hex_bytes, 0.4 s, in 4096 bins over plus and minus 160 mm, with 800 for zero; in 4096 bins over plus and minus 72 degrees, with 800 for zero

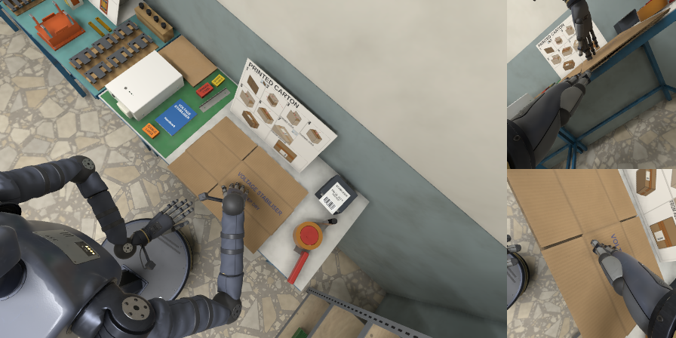R 41 1076 155, -6 92 -38, 21 39 90, 29, tips 55 104 75, 27 142 99, 6 154 101, -18 145 97, -40 121 87. L -164 1165 105, 39 88 27, -65 47 -60, 30, tips 55 -104 74, 27 -145 96, 4 -153 101, -17 -145 97, -40 -123 85. Base. Camera 1969, 12 95 28, 99 -13 0

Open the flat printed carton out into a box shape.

800800800800800800DA38008008008008008007F27F180F8008008008008008008A87978C38097A6816B0A80080080080181280D800800800800800800800800800800800800
